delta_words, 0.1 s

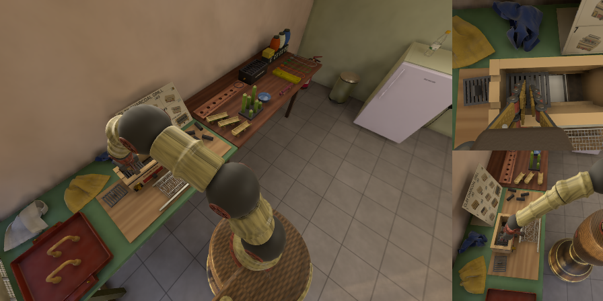R -497 844 477, -26 94 23, 65 0 76, 7. Base. Camera 953, 0 82 58, 100 -1 0

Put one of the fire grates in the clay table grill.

R down 11 near 1 tipaway 0 close 7 B500500500
